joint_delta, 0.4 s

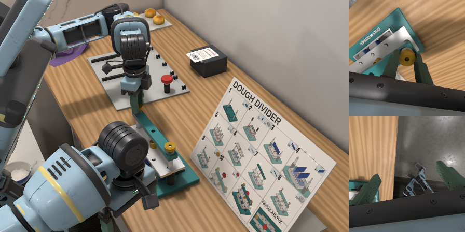R joints 142 64 -93 104 -76 105 -99, 468 -363 1058, 0 0 -100, -64 -77 0, 110. L joints 122 37 -80 116 98 -100 -118, 434 138 986, 0 0 -100, 30 95 0, 29. Torso joints 385. Base. Camera 577 -953 1789, -2 79 -61, 100 2 -1

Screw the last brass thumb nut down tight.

R499500500500500499500500 L477497523500492484081471 B500500500
